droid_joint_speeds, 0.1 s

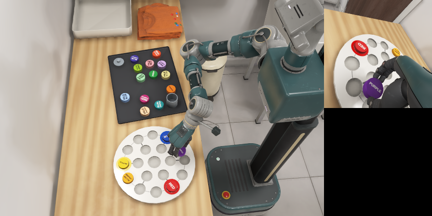R joints 50 29 -77 125 28 -79 51, 407 71 75, 1 -1 -100, 81 59 0, 37, tips 15 20 124, 24 73 125, 7 72 125, -10 42 56, -22 42 51. Torso joints 665. Base. Camera 532 599 1232, -5 -54 -84, -99 11 -1

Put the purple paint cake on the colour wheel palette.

[-0.11, -0.04, -0.07, -0.08, -0.14, 0.17, 0.00, 0.76, 0.000, 0.000, 0.000, 0.000, 0.000, 0.000, 0.000, 0.000, 0.000, 0.000, 0.000, 0.000, 0.000, 0.000, 0.000, 0.000, 0.000, 0.000, 0.00]
